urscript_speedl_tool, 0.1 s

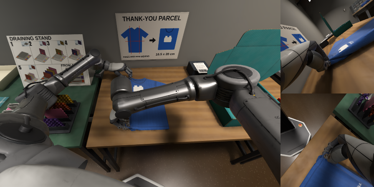R -60 539 276, 49 87 2, -87 49 -5, 0, tips 19 52 132, 28 60 136, 6 60 135, -11 54 131. L -82 535 617, 49 87 4, -87 49 -5, 0, tips 19 -49 131, 18 -64 135, 6 -62 134, -11 -58 131. Base. Head 22 48. Camera 1367, 0 75 67, 100 0 0

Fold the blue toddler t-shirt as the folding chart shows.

speedl(in_tool([-0.006, 0.003, 0.002, 0.00, 0.00, 0.00]), a=5) # right
rq_move(255) # right
set_thumb([0.000, 0.000, 0.000]) # right
set_index([0.000, 0.000, 0.000]) # right
set_middle([0.000, 0.000, 0.000]) # right
set_ring([0.000, 0.000, 0.000]) # right
speedl(in_tool([-0.004, 0.003, 0.002, 0.00, 0.00, 0.00]), a=5) # left
rq_move(255) # left
set_thumb([0.000, 0.000, 0.000]) # left
set_index([0.000, 0.000, 0.000]) # left
set_middle([0.000, 0.000, 0.000]) # left
set_ring([0.000, 0.000, 0.000]) # left
set_base([0.000, 0.000, 0.00])
set_head([0.00, 0.00])
